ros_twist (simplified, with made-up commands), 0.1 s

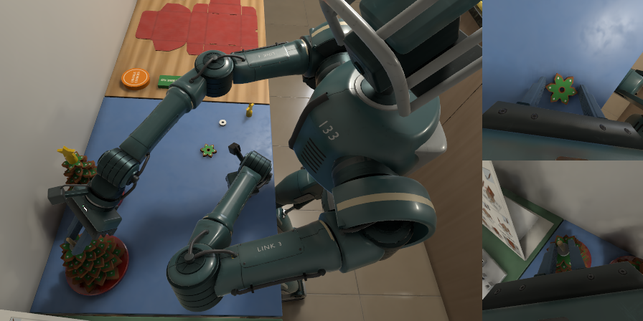R 621 215 166, 51 50 -70, 71 -71 1, 23. L 256 -16 15, 8 -25 -96, -95 -33 0, 62. Base. Camera 308 422 829, -5 -55 -84, -100 -1 6

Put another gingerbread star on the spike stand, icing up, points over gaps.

right_twist: {linear: {x: 0.000, y: 0.000, z: 0.000}, angular: {x: 0.00, y: 0.00, z: 0.00}}
right_gripper: {position: 0.036}
left_twist: {linear: {x: 0.000, y: 0.000, z: 0.000}, angular: {x: 0.00, y: 0.00, z: 0.00}}
left_gripper: {position: 0.055}
cmd_vel: {linear: {x: 0.000, y: 0.000}, angular: {z: 0.00}}
